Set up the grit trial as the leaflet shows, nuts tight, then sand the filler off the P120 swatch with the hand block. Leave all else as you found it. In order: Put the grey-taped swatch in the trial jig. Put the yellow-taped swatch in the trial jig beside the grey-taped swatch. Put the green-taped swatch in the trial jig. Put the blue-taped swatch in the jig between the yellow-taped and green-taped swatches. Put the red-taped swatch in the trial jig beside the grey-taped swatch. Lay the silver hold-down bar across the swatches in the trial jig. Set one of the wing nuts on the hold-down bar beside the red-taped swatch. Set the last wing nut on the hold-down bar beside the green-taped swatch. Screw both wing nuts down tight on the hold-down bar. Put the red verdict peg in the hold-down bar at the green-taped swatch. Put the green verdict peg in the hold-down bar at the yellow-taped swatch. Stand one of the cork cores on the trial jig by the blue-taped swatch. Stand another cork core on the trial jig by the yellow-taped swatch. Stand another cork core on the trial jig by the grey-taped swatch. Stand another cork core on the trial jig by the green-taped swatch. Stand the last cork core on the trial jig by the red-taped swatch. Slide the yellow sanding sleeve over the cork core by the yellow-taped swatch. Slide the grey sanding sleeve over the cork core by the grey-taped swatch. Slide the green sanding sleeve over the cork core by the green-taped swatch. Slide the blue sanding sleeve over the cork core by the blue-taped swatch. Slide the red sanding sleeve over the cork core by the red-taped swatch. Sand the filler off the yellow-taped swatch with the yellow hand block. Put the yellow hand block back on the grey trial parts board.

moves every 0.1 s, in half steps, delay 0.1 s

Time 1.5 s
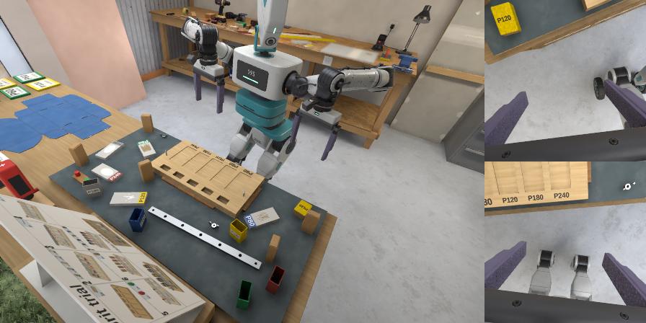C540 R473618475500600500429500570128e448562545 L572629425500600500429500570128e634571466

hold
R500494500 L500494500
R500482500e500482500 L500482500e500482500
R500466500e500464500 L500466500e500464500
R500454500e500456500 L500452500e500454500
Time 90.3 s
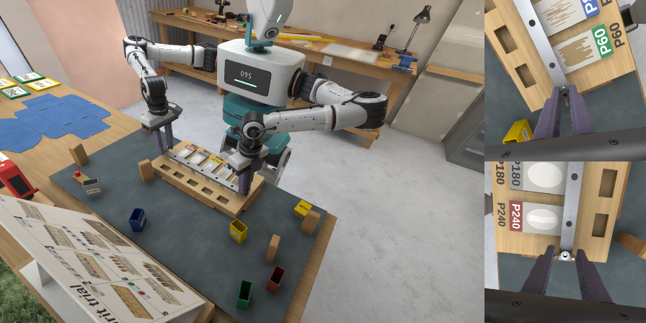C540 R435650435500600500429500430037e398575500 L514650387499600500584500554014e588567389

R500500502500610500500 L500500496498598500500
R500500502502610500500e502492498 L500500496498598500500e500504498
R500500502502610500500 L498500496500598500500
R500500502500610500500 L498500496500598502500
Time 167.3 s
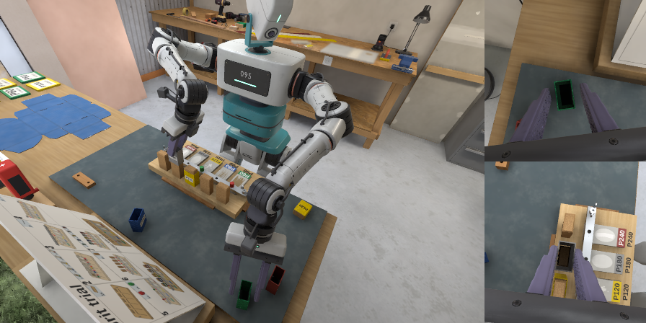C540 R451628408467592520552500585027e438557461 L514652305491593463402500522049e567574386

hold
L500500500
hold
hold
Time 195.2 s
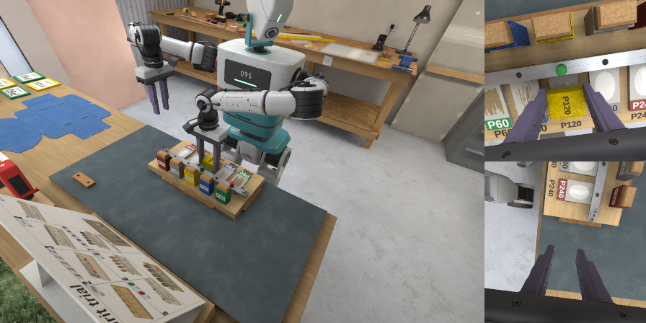C540 R429618457500600499448500415037e395568522 L478651417500600499415501553059e547566393

L497504492
L512504516
L521504531
L519504530
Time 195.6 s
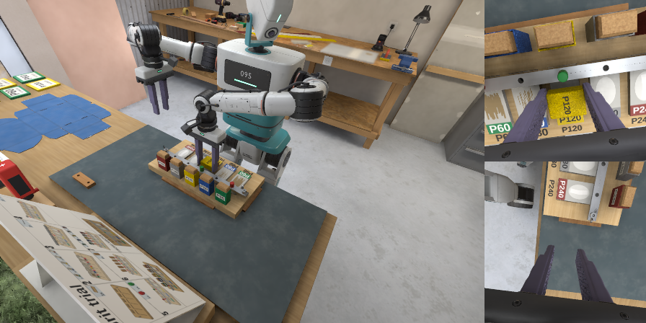C540 R429618457500600499448500415037e395568522 L479651419500600499415501553059e547566392

L505506509
L490506485e496500502
L482504468
L482504468
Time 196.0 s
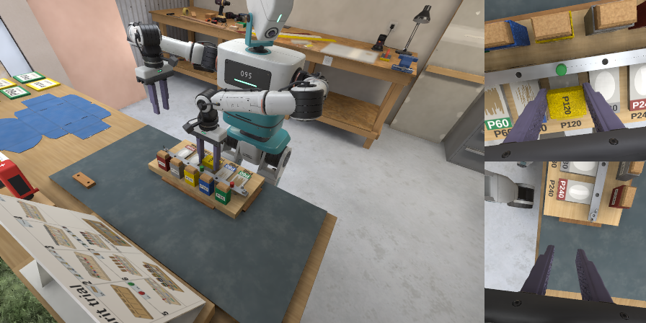C540 R429617457500600499448500415037e395568522 L478651417500600499415501553059e547566393

L497504492
L512504518
L520504533
L519504530
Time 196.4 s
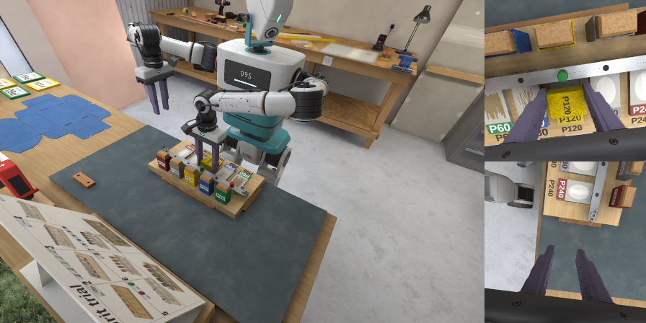C540 R429618457500600499448500415037e395568522 L479651419500600499415501553059e547566393

L505504507
L490506483
L482504468
L481504470
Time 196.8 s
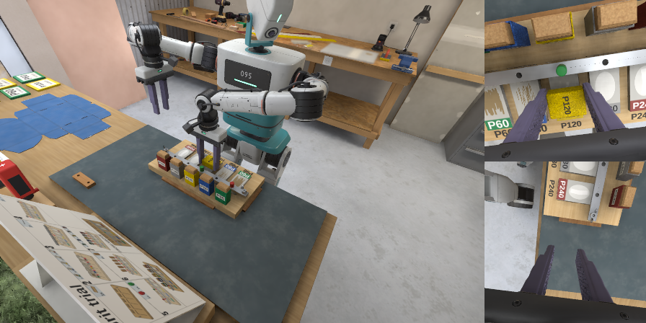C540 R429617457500600499448500415037e395568522 L478651417500600499415501553059e547567393

L495504491e498496502
L512504518
L520504533
L519504530
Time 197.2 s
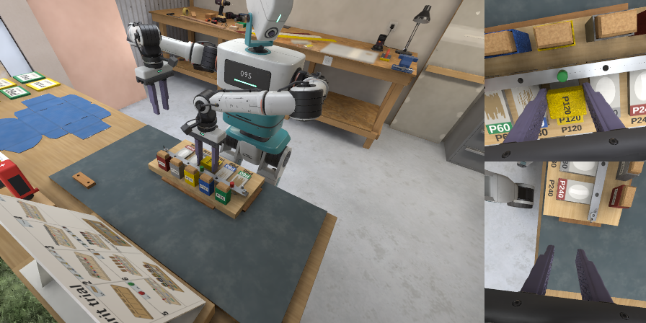C540 R429617457500600499448500415037e395567522 L479651419500600499415501553059e547566393

L505504507
L492504483
L482504468
L481504470
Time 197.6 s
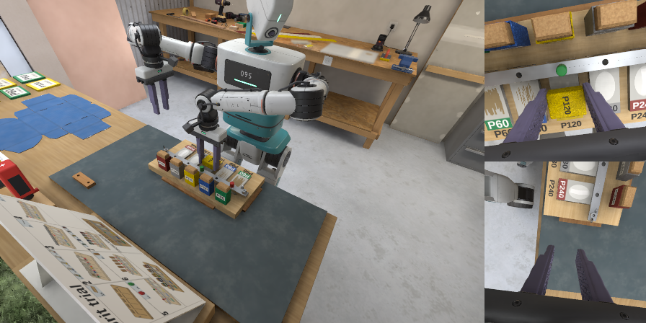C540 R429617457500600499448500415037e395568522 L478651417500600499415501553059e547567393

L497504492
L512504518
L521504531
L519504530e502490502
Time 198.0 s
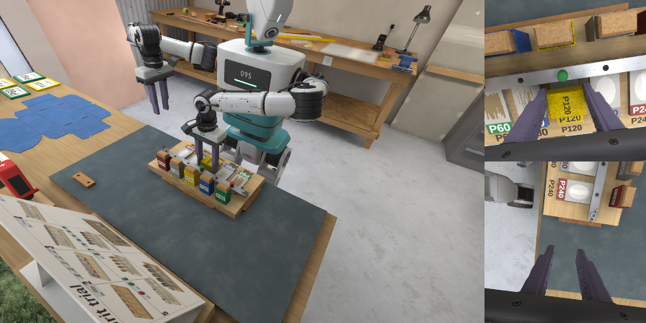C540 R429618457500600499448500415037e395568522 L479651419500600499415501553059e547566392

L505506509
L490506485
L482504468
L482504466
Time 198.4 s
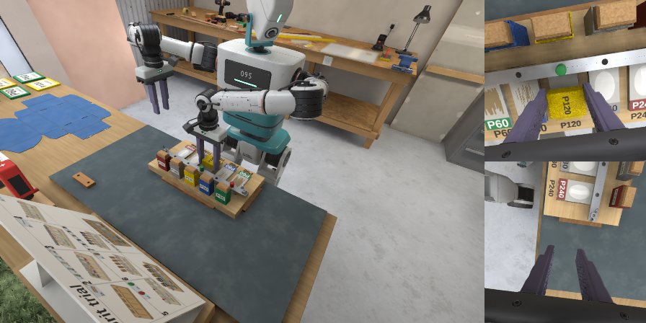C540 R429617457500600499448500415037e395568522 L478651418500600499415501553059e547566393

L488504479
L495504491
hold
hold
L505504509
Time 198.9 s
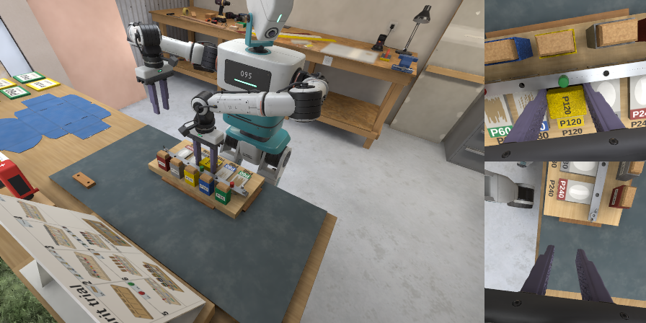C540 R429617457500600499448500415037e395568522 L477651415500600500415501553059e546567393

L514504522
L520504533
L521504531
L505504507
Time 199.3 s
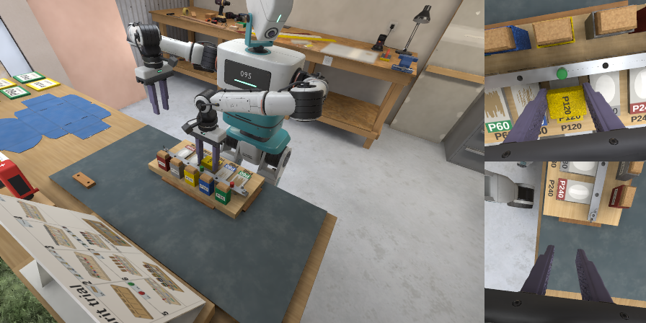C540 R429617457501600499448500415037e395568522 L480651420500600499415501553059e548566393

L490506483
L482504468e494504501
L481504470e496500502
L495504491e498498502
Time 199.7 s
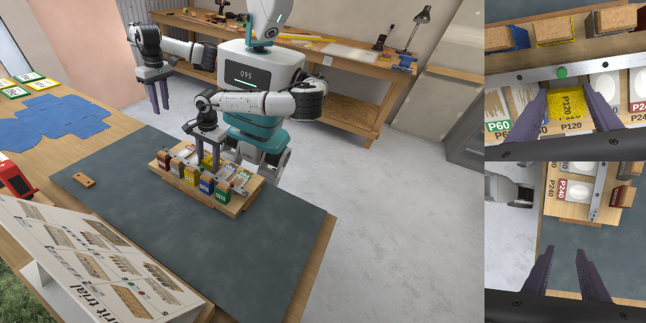C540 R429617457500600499448500415037e395568522 L478651416500600499415501553059e547567393

L512504518
L520504533
L519504530
L505504507
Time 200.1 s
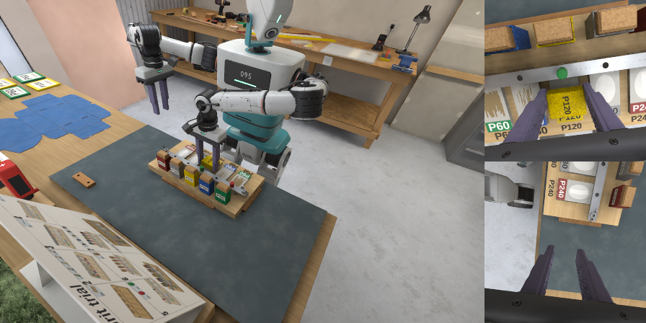C540 R429617457501600499448500415037e395568522 L480651420500600499415501553059e547565393

L490504483
L482504468
L483504470
L497504492
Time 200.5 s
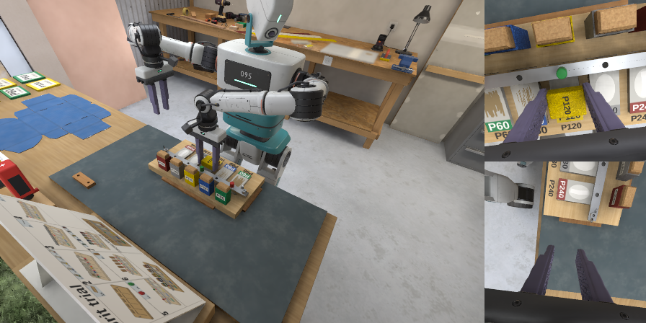C540 R429617457500600499448500415037e395568522 L478651417500600499415501553059e547567393

L510504517
L521504531
L519504530e504490500
L505504509
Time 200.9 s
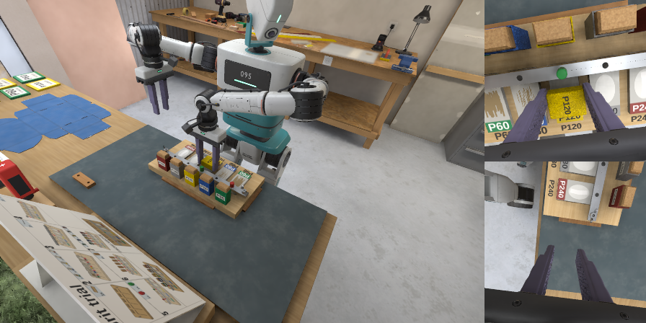C540 R429617457500600499448500415037e395568522 L480651420500600499415501553059e548566393

L492502485
L494484479500498500500
L512462487500492500500
L548450487500472500500
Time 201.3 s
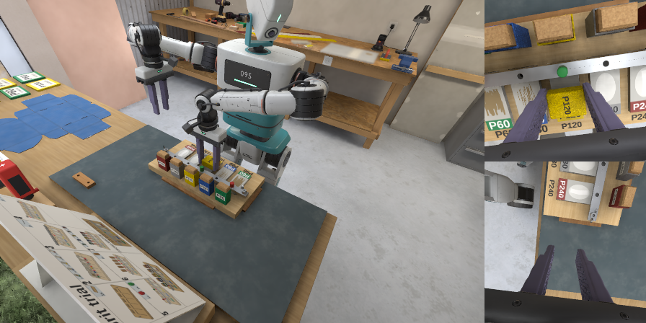C540 R429618457501600500448500415037e395568522 L480649418500600499414501552059e549564392

L579452481500448500500e584462490
L593460477502436500500e597462493
L591466478502438498500e599474495
L574474485502454498500
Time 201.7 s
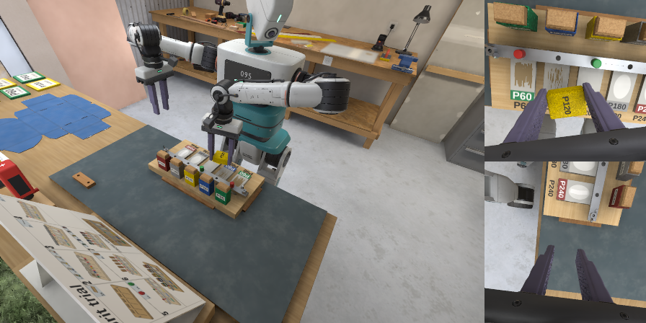C540 R429617457501600499448500415037e395568522 L496639414499600499401499516059e569557391

L552484488500472498500
L527492493500486498500
hold
hold
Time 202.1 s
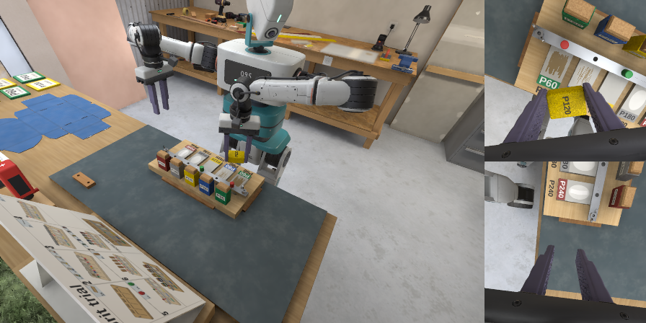C540 R429617457501600499448500415037e395568522 L506636412500600500400500498059e577556391

hold
L519508490500494500500
L543514477500488500500
L569522462500476500500
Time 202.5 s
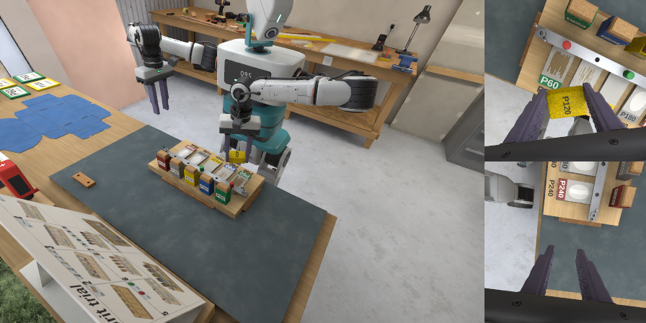C540 R429618457501600499448500415037e395568522 L508637410500600500400500495059e582558391

L586526452500466500500e595524511
L597530449500458498500e605528518
L599530447500452498500e604534526
L601532447500448498500e601540534
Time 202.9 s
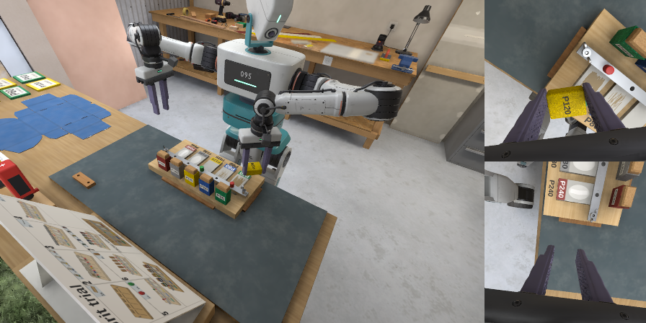C540 R429617457501600499448500415037e395568522 L527643400500600500405500468059e604565395

L601532447500448498500e596544541
L601532445498450498500e587544546
L597534447498454498500
L586538454500464498500
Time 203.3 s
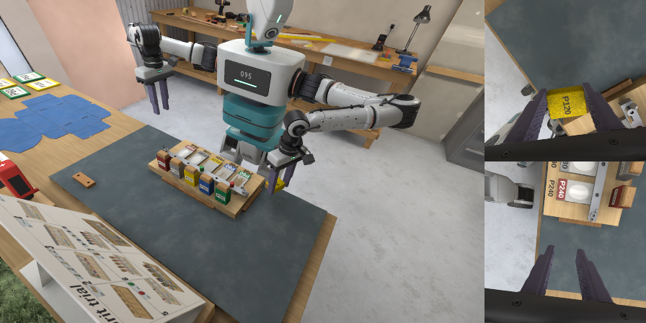C540 R429617457501600499448500415037e395567522 L549650388500600500424500435059e624575405

L569542462500474498500
L541540477498484498500
L515534492
L502520498
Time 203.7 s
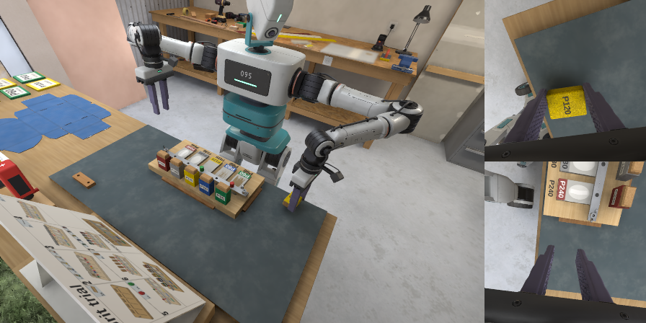C540 R429618457501600499448500415037e395567522 L562659382500600501437501423059e630580409

hold
hold
hold
L500502500500500500513
hold
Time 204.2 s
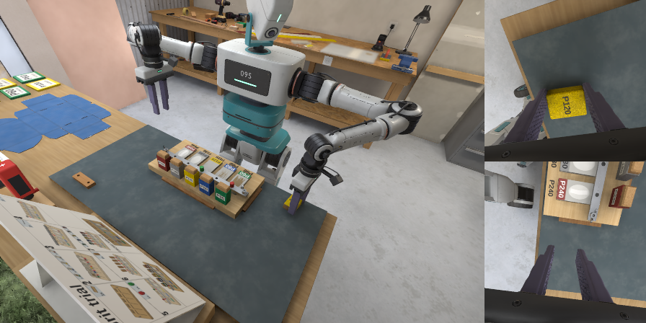C540 R429618457500600499448500415037e395567522 L562661382501600500436500423059e630580409

hold
hold
hold
hold
L500490500
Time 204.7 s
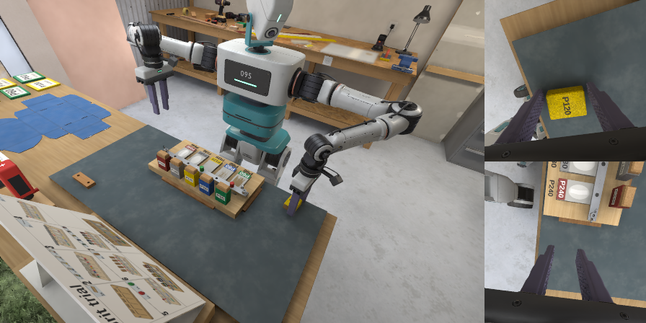C540 R429618457500600499448500415037e395567522 L562661382501600500437501423072e630580409

L500472500
L500446500
L500422500
L498404498
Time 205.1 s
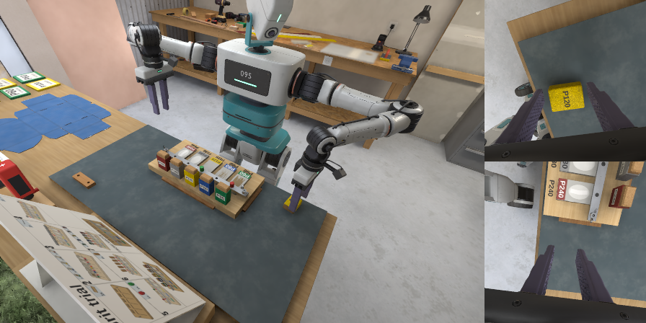C540 R429618457500600499448500415037e395567522 L562650382500600500437500423072e631579410

L496394496
L493406487
L488434479500500500500
L488464479
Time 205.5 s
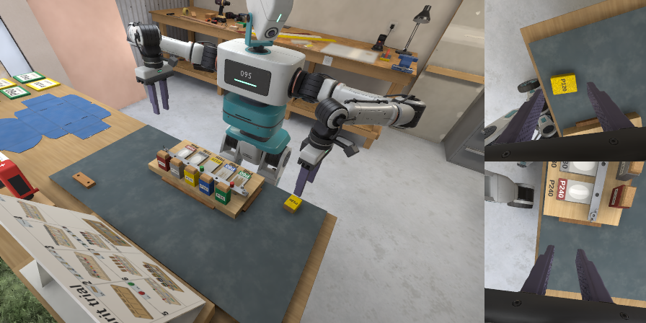C540 R429618457500600499448500415037e395567522 L560630379500600500437500423072e628574409

hold
hold
hold
L500500500
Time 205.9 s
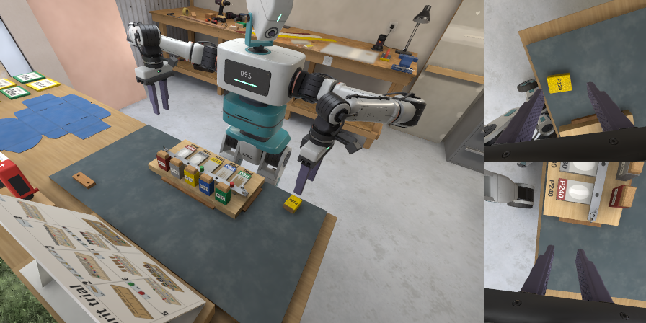C540 R429617457500600499448500415037e395567522 L559629378500600500437500423072e627573408

hold
hold
hold
hold
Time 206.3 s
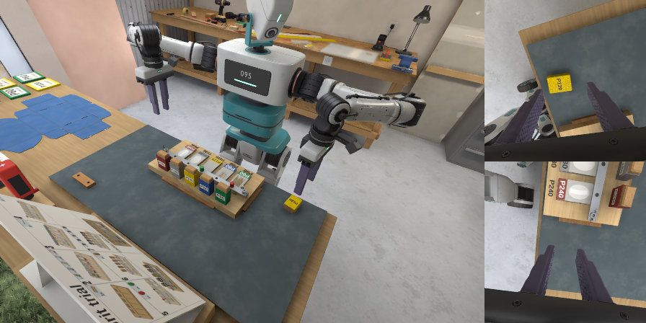C540 R429618457500600499448500415037e395567522 L559629378500600500437500423072e627573408

hold
hold
hold
hold
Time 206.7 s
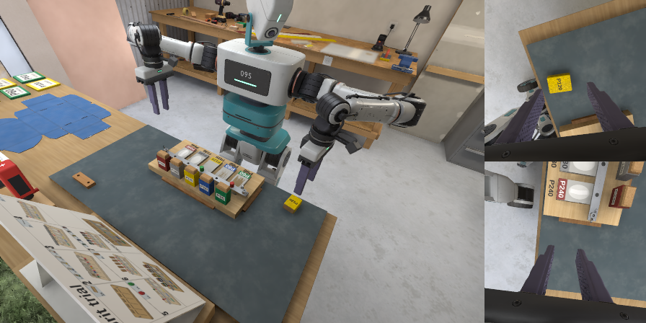C540 R429618457500600499448500415037e395567522 L559629378500600500437500423072e627573408

done
